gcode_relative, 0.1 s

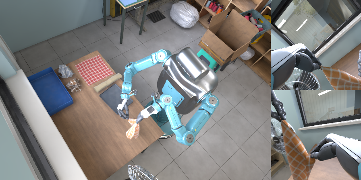R 562 -49 226, 10 82 -56, 98 0 17, 0, tips 16 41 125, 22 48 125, 6 48 126. L 561 46 372, 50 0 -86, -86 0 -50, 0, tips 10 -40 124, 21 -43 123, 9 -51 127. Base. Camera 948 261 1505, -39 -31 -87, -78 61 13

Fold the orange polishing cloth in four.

T1 G91 G1 X-0.8 Y0.5 Z-0.3 A0.3 B-0.1 C0.4 S13.2
T1 M100 (thumb) -1.2 -19.8 2.9
T1 M100 (index) 1.5 14.0 1.1
T1 M100 (middle) 0.4 15.0 0.8
T2 G91 G1 X0.0 Y0.0 Z0.0 A0.0 B0.0 C0.0 S0.2
